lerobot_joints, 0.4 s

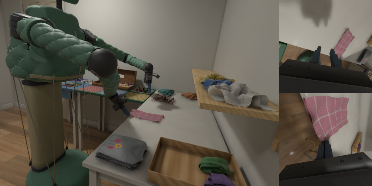R joints 78 12 -126 119 -161 96 42, 570 66 795, 75 -8 -65, 65 -7 76, 2. L joints 43 71 -59 122 -104 61 64, 644 337 917, 23 -35 -91, 27 -87 41, 30. Torso joints 749. Base. Camera 931 -849 1213, -29 92 -25, 94 32 8
{"right_j1.pos": 78.5, "right_j2.pos": 11.7, "right_j3.pos": -126.1, "right_j4.pos": 119.3, "right_j5.pos": -160.6, "right_j6.pos": 96.1, "right_j7.pos": 42.1, "right_grip.pos": 2, "left_j1.pos": 43.0, "left_j2.pos": 71.4, "left_j3.pos": -58.6, "left_j4.pos": 121.5, "left_j5.pos": -104.4, "left_j6.pos": 60.7, "left_j7.pos": 63.8, "left_grip.pos": 27, "t1.pos": 748.5, "forward.pos": 0.0, "left.pos": 0.0, "turn_left.pos": 0.0}

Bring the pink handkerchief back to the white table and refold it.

{"right_j1.pos": 78.3, "right_j2.pos": 11.7, "right_j3.pos": -126.3, "right_j4.pos": 119.0, "right_j5.pos": -160.7, "right_j6.pos": 95.9, "right_j7.pos": 42.1, "right_grip.pos": 18, "left_j1.pos": 43.0, "left_j2.pos": 71.4, "left_j3.pos": -58.6, "left_j4.pos": 121.5, "left_j5.pos": -104.4, "left_j6.pos": 60.7, "left_j7.pos": 63.8, "left_grip.pos": 27, "t1.pos": 748.5, "forward.pos": 0.0, "left.pos": 0.0, "turn_left.pos": 0.0}
